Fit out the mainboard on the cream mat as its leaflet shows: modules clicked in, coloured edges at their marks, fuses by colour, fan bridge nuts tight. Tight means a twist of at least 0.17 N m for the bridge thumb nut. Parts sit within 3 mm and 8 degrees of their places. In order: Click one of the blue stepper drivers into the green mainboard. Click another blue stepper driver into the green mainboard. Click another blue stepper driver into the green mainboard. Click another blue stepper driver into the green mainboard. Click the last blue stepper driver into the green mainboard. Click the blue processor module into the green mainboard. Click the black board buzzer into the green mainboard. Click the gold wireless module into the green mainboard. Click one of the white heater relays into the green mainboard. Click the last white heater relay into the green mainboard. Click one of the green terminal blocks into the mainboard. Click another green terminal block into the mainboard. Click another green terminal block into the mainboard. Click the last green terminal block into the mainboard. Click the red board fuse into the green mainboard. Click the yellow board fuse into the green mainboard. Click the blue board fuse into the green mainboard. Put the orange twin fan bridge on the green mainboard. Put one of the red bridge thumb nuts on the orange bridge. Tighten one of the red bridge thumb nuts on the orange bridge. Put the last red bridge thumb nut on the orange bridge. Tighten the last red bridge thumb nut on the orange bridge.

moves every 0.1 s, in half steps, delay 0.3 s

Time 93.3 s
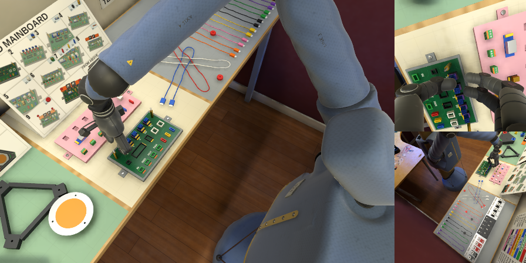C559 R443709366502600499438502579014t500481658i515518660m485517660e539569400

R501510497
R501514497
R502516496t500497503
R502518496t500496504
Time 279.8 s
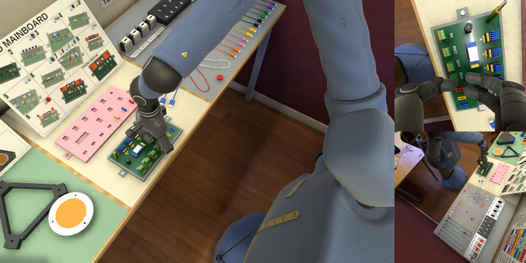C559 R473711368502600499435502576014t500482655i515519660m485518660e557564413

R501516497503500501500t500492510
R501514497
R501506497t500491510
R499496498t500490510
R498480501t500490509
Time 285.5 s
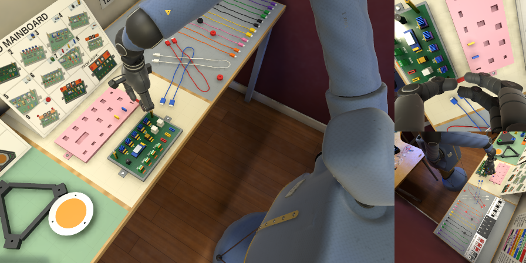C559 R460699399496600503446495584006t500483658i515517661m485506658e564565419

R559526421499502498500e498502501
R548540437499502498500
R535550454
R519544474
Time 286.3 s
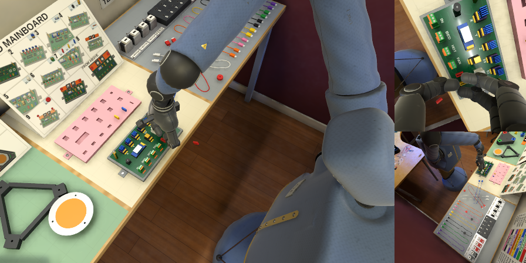C559 R480709373496600504448495585000t500487656i515510658m485505657e565566422

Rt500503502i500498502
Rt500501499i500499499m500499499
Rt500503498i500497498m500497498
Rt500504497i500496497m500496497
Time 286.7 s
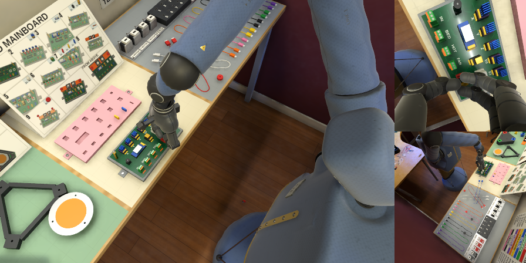C559 R480711373496600503448495585000t500490658i515508660m485506660e564567423

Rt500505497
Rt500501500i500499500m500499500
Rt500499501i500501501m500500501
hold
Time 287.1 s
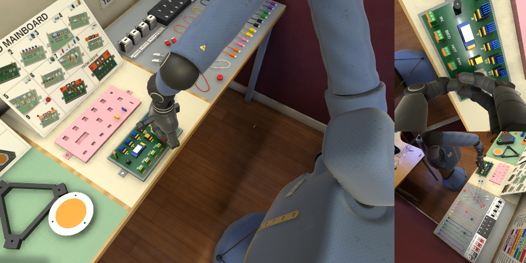C559 R480711373496600503448495585000t500492657i515506659m485505659e564567423

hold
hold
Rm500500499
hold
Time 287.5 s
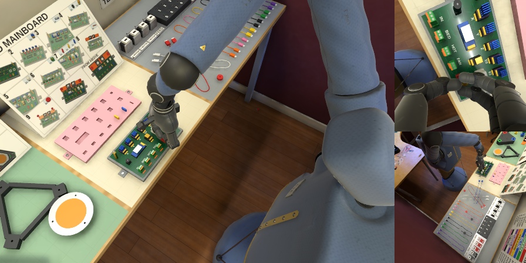C559 R480711373496600503448495585000t500491658i515506659m485505660e564567423

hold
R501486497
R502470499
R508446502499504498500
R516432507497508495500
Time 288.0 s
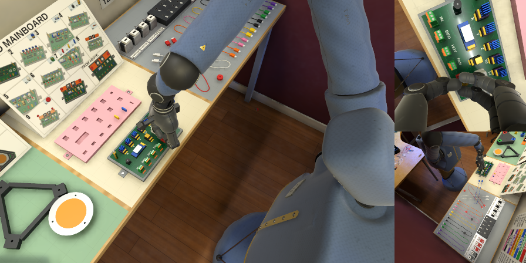C559 R480711373496600503448495585000t500491658i515507659m485506659e564567423

R526440515496514493500t500496500i500504500m500504500
R536460524494522494500t500489501i500511501m500512501e552496522
R547478537494538494500t500485501i500515501m500516501
R555488546495552496500i500512501e561532571
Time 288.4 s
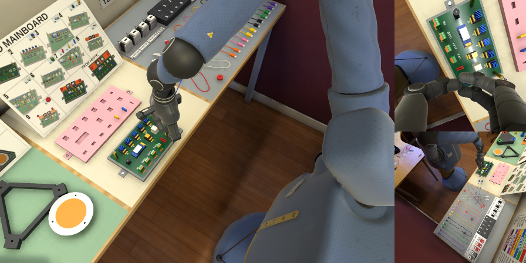C559 R482699374498600501451498587000t500491658i515507659m485506659e571564423

R556494552492560495500i500507500m500507500e562558596
R557496557488562496500m500503500
R558496556487562494500
R560496555483566492500
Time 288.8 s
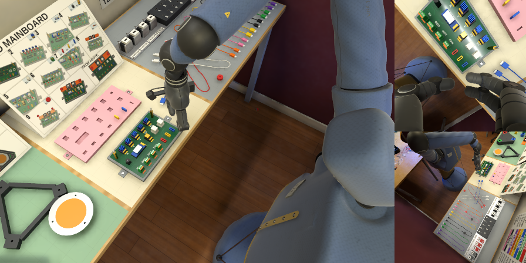C559 R493695383501600497480503598022t500477659i515521660m485521660e583566432

R562498553479568489500e605566578
R562502553475566490500e612576574
R560502550475562490500
R557504547475558490500
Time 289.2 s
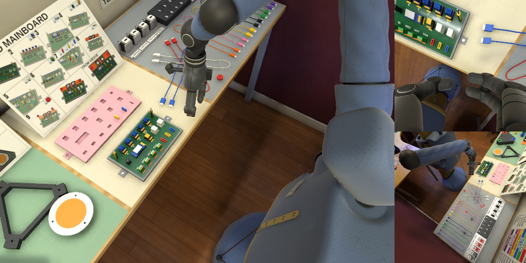C559 R505695395501599484528515595024t500476659i515523660m485523660e602579451

R555506543472556489500
R556508541472552489500
R555510539472550489500e617604536
R554510537473548491500e617608526
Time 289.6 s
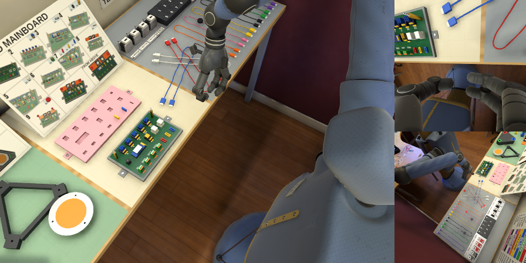C559 R518696405496594465567528568024t500476659i515523660m485523660e626596465

R553510535474546493500e614612516
R554512534476544492500
R552514534475544490500
R552516534475544490500
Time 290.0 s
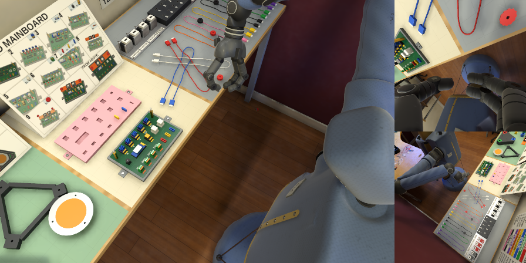C559 R530698414486585450589534532024t500476659i515523660m485523660e651619473

R553518535478544490500
R554520534479542489500
R554522534478542488500
R554524534480542487500
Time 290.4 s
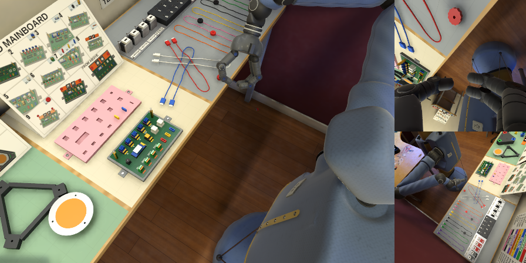C559 R541701422473576441595530495024t500476659i515523660m485523660e674645473

R556528536480544487500e572622457
R560534540479548482500
R566542546477554479500
R567548550480556475500
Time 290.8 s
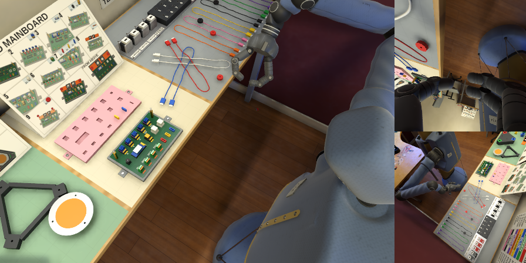C559 R552707429460569440590518461024t500476659i515523660m485523660e692673467

R568558552480558472500e553596434
R563562552484556470500e547568440
R554562549485552469500e545530448
R547562549487548468500e541494460
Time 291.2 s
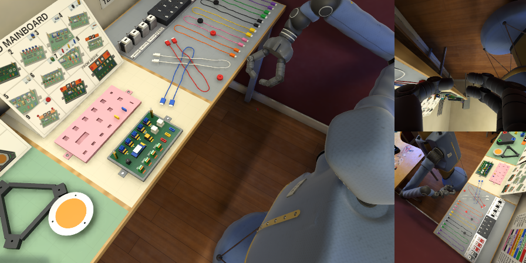C559 R566717440448567447568496427024t500476659i515523660m485523660e706698454

R543568551490548466500e536484468
R544576555492548465500e528478478
R540580557494546464500e520476487
R538582557495546465500
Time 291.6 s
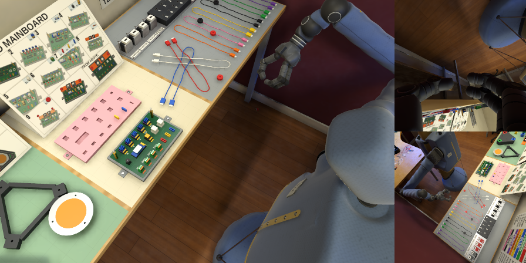C559 R578731451445573459533474409024t500476659i515523660m485523660e716706442

R534582554498544466500
R532584555498542466500e496476512
R529586555499540468500e488476519
R527588554500540469500e487478520
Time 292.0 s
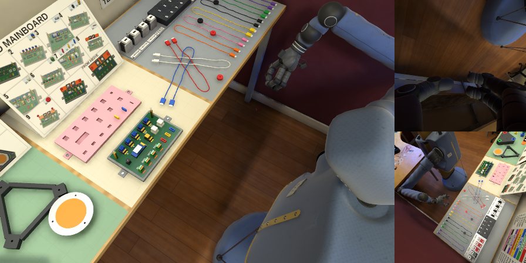C559 R587749463453583472493465407025t500476659i515523660m485523660e721702439

R524588553503540470500e481476526
R519590554504538472500e479478527
R519592554504538476500e474476530
R517592553505538478500e472474531
